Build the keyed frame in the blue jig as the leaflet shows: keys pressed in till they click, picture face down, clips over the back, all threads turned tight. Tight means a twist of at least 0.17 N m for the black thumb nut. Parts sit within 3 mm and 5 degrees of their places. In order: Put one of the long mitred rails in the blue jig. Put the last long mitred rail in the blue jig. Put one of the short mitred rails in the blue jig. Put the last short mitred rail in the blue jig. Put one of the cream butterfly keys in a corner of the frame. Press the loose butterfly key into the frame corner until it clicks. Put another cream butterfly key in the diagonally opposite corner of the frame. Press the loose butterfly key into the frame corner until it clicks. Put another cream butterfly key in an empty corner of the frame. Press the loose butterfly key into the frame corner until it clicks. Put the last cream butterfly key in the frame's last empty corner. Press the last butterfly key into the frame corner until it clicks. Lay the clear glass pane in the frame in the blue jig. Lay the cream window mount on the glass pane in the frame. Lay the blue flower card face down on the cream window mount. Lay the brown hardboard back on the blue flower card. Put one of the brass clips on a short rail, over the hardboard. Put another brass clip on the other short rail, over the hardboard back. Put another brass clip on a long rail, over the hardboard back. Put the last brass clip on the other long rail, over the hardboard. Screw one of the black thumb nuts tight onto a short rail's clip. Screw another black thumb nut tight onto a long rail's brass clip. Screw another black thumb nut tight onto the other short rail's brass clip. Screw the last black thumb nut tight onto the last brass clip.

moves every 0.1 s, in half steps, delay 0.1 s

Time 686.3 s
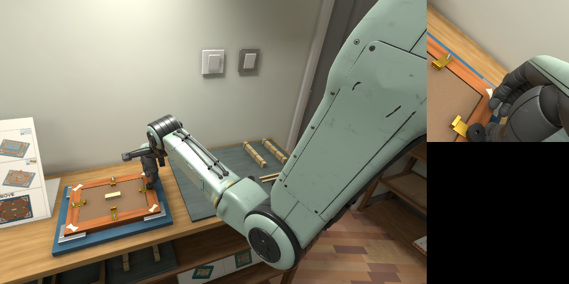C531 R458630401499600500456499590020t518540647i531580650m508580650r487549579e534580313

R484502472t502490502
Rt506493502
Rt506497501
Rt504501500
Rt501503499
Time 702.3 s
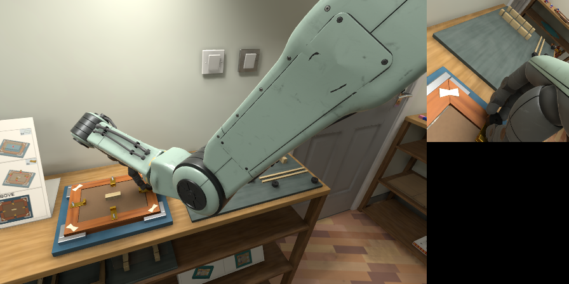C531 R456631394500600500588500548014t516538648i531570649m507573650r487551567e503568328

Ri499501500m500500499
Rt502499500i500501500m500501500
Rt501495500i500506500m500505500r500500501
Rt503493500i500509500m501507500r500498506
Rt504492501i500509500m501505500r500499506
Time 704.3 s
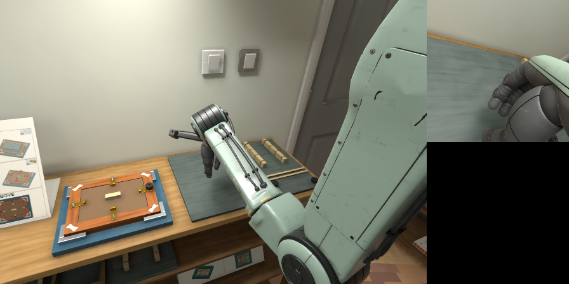C531 R508621404500600499524501597029t520532648i531580650m508580650r487549580e545582302

R577500516501464498500
R577500516503466499500
R578502515502468501500
R578502515500466500500
R577506516501466498500
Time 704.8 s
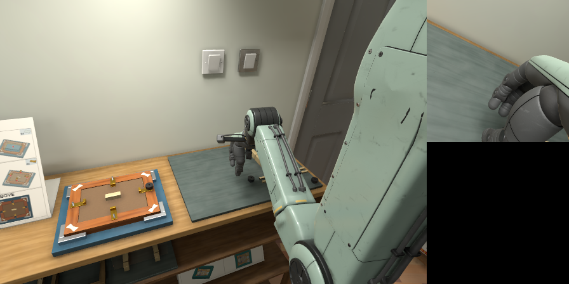C531 R529621408499600500491500600029t520532648i531580650m508580650r487549580e547582295

R578514517501466498500
R569520514499472497500
R550526510499482497500
R528524503501492498500
R511512502
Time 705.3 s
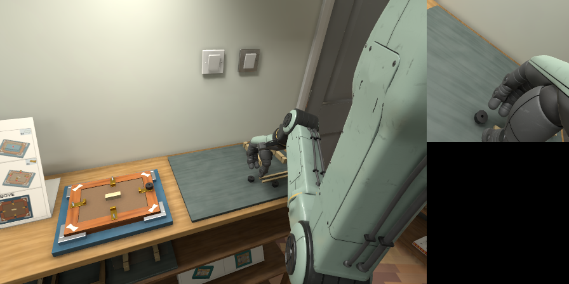C531 R547627412500600500467500594029t520532648i531580650m508580650r487549580e547582301

R502502501500500500500
hold
R500500500
R493506507
R480518521
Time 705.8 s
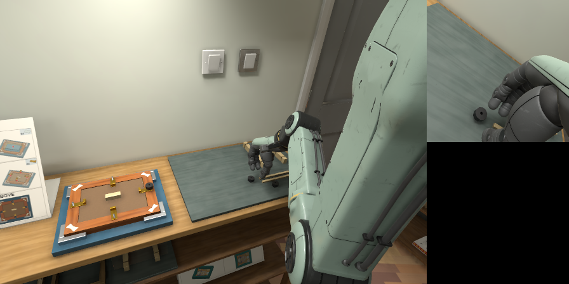C531 R547628413499600500467500594029t520532648i531580650m508580650r487549580e547582302

R475530525
R481540519
R490542513
R495538504
R500526500
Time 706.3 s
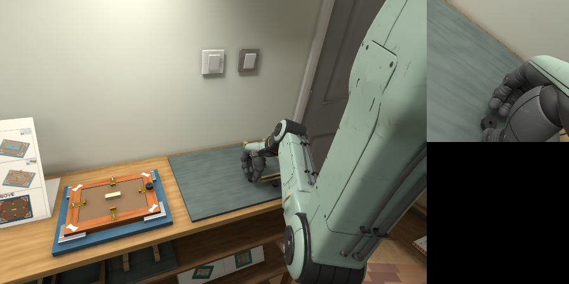C531 R543637417500600500467500594029t520532648i531580650m508580650r487549580e547582305

hold
hold
R498500499
hold
hold
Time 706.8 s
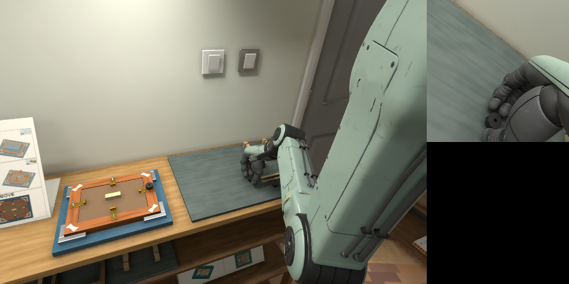C531 R543639417500600500467500594029t520532648i531580650m508580650r487549580e547582305

Ri500499500m500498500
Rt500504500i500496500m500495500
Rm500495500
Ri500496500m500494499
Rt499503500i500496500m500494499
Rt499503500i500496500m500495500
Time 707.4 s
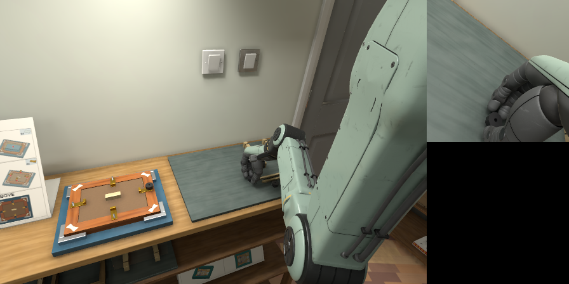C531 R543639417500600500467500594021t520535648i531575650m508574650r487549580e547582305

Rt500499500i500496500m500501500
Ri500495500
Ri500495500
Rt500503500i500499500m500498500
Rt500508499i499499499m499496499r500500498
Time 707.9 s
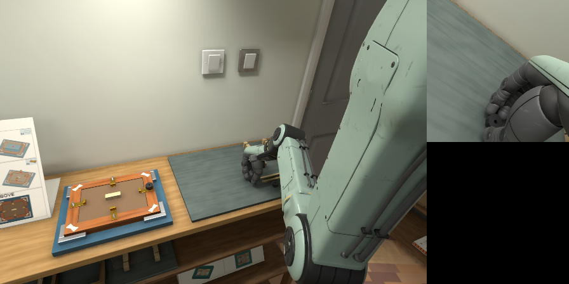C531 R543639417500600500467500594019t520533649i531569650m508574650r487549580e547582305

Rt501510498i499498499m499496499r500500496
R500498500i499497499m500496499
R500484500t501509497i499495498m500495498r500500496
R500470500t501511497i499494498m500494497r500500497
R500466500m500493497r500500497
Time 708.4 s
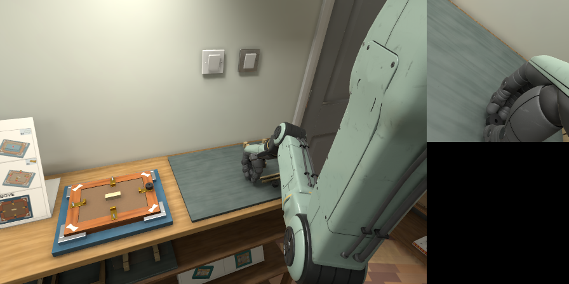C531 R543637417500600500467500594016t520537648i530570650m508573650r487549575e547582305

R500470500t501512497i499494498r500501497
R500482500r500501497
Rt501513497m499493497r500501497
R500500500r500501497
Rt501514496i499494498m499492497
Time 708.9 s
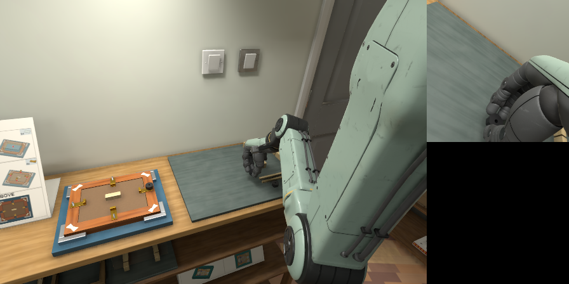C531 R543632417500600500467500594015t520537648i530569650m508572650r487550570e547582305

Rr500501498
R500498500i499493498r500501499
Rt500515496e501510503
Re501518503
Re501524503
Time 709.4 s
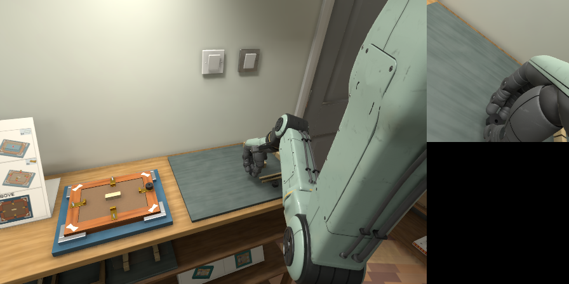C531 R543632417500600500467500594015t519537648i531569650m508572650r487551567e547582306

Rm500491496e500526504
Rt501516495i499493497e501532505
R500498500e500536507
Rt501517495e501538510
Re501538510
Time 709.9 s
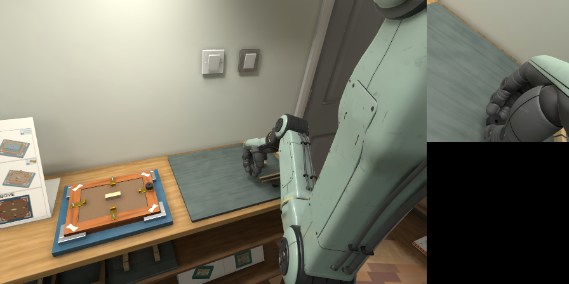C531 R543631417500600500467500594014t519537648i531568649m508572650r487551567e547590306

Re502538513
Re502540513
Re502540515
Re502540515
Re502538515
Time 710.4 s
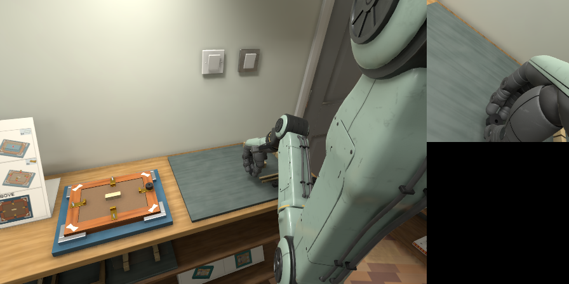C531 R543631417500600500467500594014t519537648i531568649m508572650r487551567e548601309

R500500500e502532515
Re502526513
Re501522510
R500502500
R500502500e501510505
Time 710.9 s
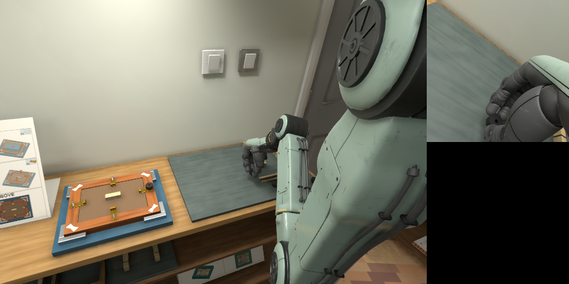C531 R543631417500600500467500594014t519537648i531568649m508572650r487551567e548610313

hold
hold
hold
hold
R480500497500490500500
R454498495500478500500
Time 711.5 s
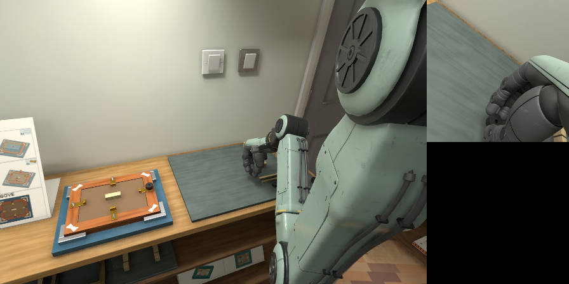C531 R543631417500600500467500594014t519537648i531568649m508572650r487551567e548611313

R425494492500466500500
R403492490500456500500
R390492489500448500500
R385492488502446501500t502517495m499490496
R383492487501446503500
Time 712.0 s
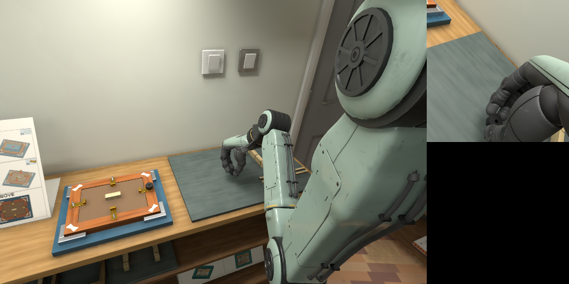C531 R521630415501600500437500577014t519537648i531568649m508572650r487551567e546610318

R383492487499444502500
R382492489499444502500
R382492489500444504500
R382492489500446504500
R383490487499446502500
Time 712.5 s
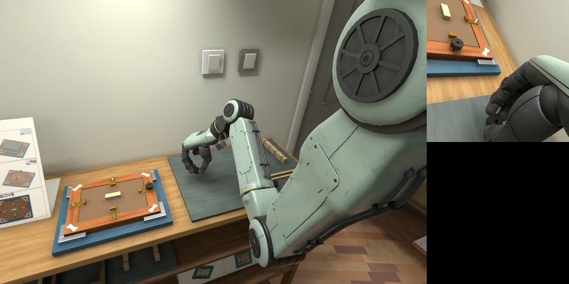C531 R490628412500600500406500535014t520537648i531569649m508572650r487551567e539607330

R381490488499444502500
R382492489501444503500
R382492489501446503500
R383490487498446503500
R390490489498448503500
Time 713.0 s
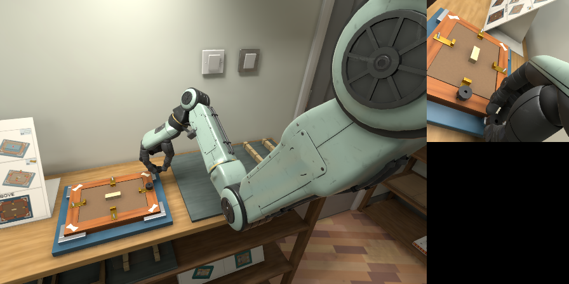C531 R458626408500600500401500484014t520537648i531569649m508572650r487551567e523598346

R396492490501452503500
R406494489501458503500
R419496490501464503500
R429498494499468502500
R440506494500474500500
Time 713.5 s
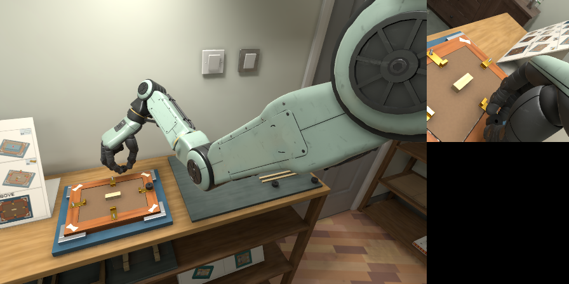C531 R430624405499600499417498444014t520537648i531569649m508572650r487551567e504581359

R454512495502482501500
R473512498501490503500
hold
hold
hold
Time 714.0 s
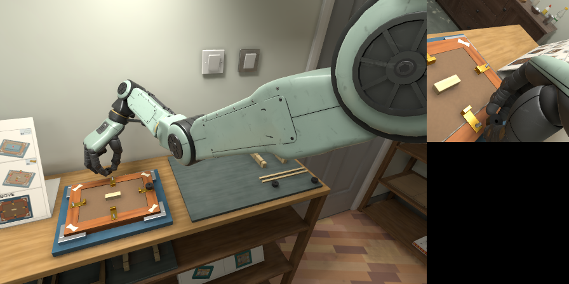C531 R420626404498600498427498432014t520537648i531569649m508572650r487551567e494570364

R509502494502500501500
R516504489
R516506489502500501500
R510506495502500501500
R504508498
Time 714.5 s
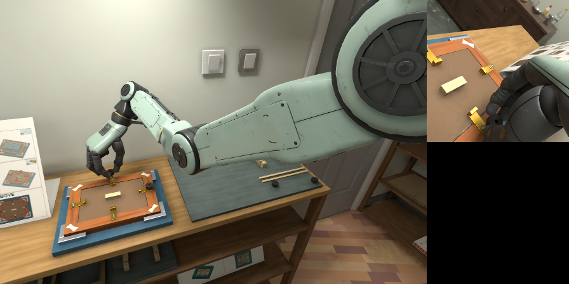C531 R423627403497600500427498432014t520537648i531569649m508572650r487551567e497575361

R500510500
R500506500i498494498
hold
hold
R500506500
